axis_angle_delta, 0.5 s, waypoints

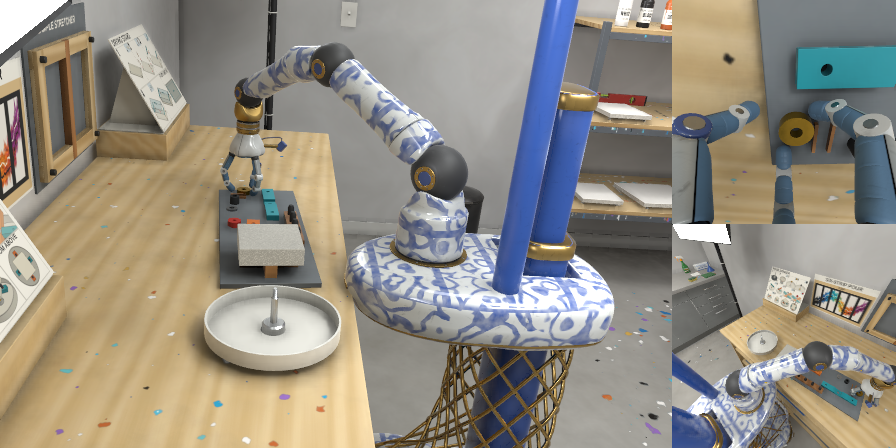R 467 -437 886, 1 1 -100, 41 91 2, 55, tips 0 -35 147, 31 18 146, -31 18 146. Base. Camera 357 1231 1475, -8 -92 -38, -100 5 8

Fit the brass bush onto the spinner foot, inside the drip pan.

position: 0.0 0.0 0.1; rotation: -0.04 0.99 0.15 0.1; gripper: 1.3; thumb: 0.0 2.1 -0.6; index: -2.3 -1.3 -0.8; middle: 2.3 -1.3 -0.8
base: 0.0 0.0 0.0
